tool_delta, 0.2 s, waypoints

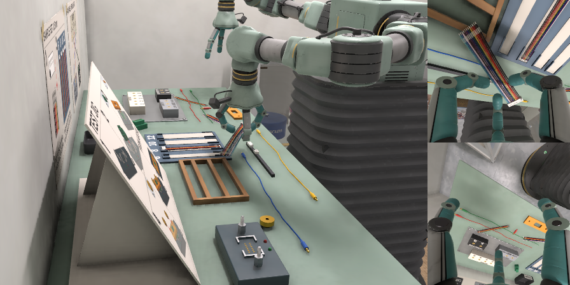R 48 277 1699, 0 100 0, 21 0 -98, 142, tips 0 -82 147, 71 41 147, -71 41 147. L 84 387 1118, 2 98 21, -92 -6 39, 34, tips 0 27 133, 19 -14 131, -20 -14 131. Base. Camera 446, 1 35 94, 100 -3 0

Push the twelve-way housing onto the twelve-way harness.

R500500500500500500500 L475511505491502455485t500495497i499503499m501503499 B500500500
